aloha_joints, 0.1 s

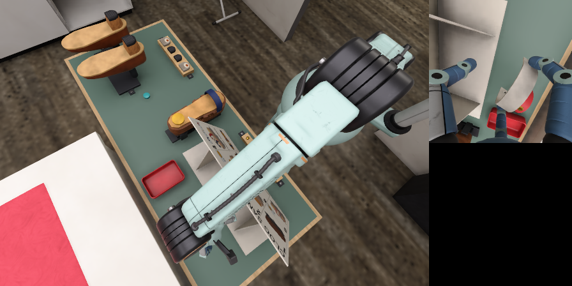R joints 9 52 65 11 70 18, 586 -51 123, -17 20 -96, 83 -50 -25, 95, tips 0 -51 147, 50 29 146, -49 31 146. Torso joints 315. Base. Camera 594 -98 746, -31 -17 -94, -65 75 7
[0.158, 0.910, 1.142, 0.199, 1.222, 0.309, 0.67, 0.000, -0.051, 0.147, 0.050, 0.029, 0.146, -0.049, 0.031, 0.146, 0.315, 0.000, 0.000, 0.000]

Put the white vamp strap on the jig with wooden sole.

[0.288, 0.836, 1.234, 0.288, 1.183, 0.426, 0.56, 0.000, -0.052, 0.146, 0.033, 0.024, 0.145, -0.033, 0.025, 0.145, 0.315, 0.000, 0.000, 0.000]
